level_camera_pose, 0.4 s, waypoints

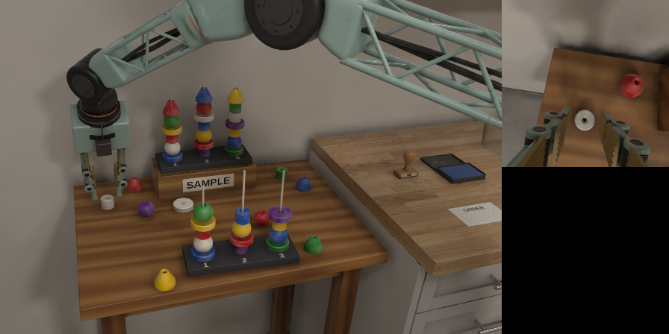R -329 658 1081, -10 95 29, 94 0 33, 44. Base. Camera 720, 2 47 88, 100 -5 0
R418665520490595529594500533044 B500500500

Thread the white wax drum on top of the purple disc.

R417671520490595529594500533044
